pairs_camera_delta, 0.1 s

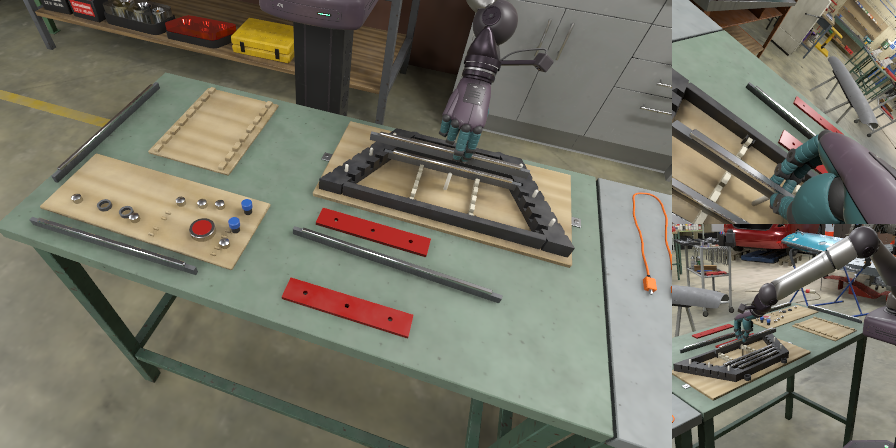R 250 -141 853, -7 67 74, -33 69 -65, 2, tips 15 39 124, 24 56 125, 6 57 125, -10 42 57, -20 38 57. Base. Camera 1525, 4 -63 -77

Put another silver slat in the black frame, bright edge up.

position x=+16 y=+19 z=+14 rotation rx=-0.2 ry=+0.1 rz=-0.2 grip=-2 thumb thumb_x=+4 thumb_y=+27 thumb_z=-12 index index_x=-3 index_y=-14 index_z=-6 middle middle_x=-1 middle_y=-12 middle_z=-6 ring ring_x=+0 ring_y=+0 ring_z=+0 little little_x=+1 little_y=+0 little_z=+0 | base forward=+0 left=+0 turn_left=+0.0
